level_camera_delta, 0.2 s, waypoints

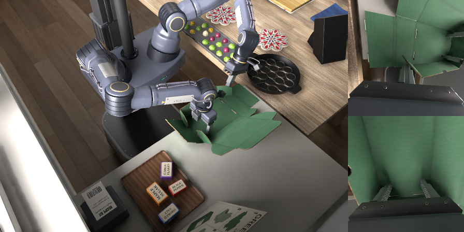R 106 1019 673, 0 100 0, 63 0 -78, 79. L 235 984 857, -28 90 -33, -72 -42 -55, 0. Base. Camera 1034, -1 82 58, 100 1 0

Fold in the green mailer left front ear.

R499512500501500501501 L487493468500500500501 B500500500
